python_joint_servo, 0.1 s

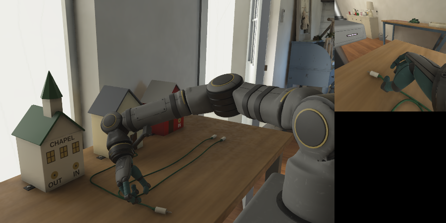R joints 31 87 64 63 -29 98 -68, 419 68 790, -63 -17 -76, -26 97 0, 15, tips 14 20 90, 14 59 91, 6 36 62. Torso joints 505. Base. Camera 13 549 1181, 56 -79 -27, -82 -58 0
arm.servo_j([0.543, 1.516, 1.125, 1.092, -0.514, 1.704, -1.193])
arm.gripper.move(0.015)
arm.move_thumb(0.014, 0.020, 0.090)
arm.move_index(0.014, 0.059, 0.091)
arm.move_middle(0.006, 0.036, 0.062)
torso.move(0.505)
base.move(0.000, 0.000, 0.000)

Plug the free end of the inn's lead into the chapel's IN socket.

arm.servo_j([0.621, 1.501, 1.107, 1.240, -0.526, 1.630, -1.185])
arm.gripper.move(0.016)
arm.move_middle(0.006, 0.037, 0.061)
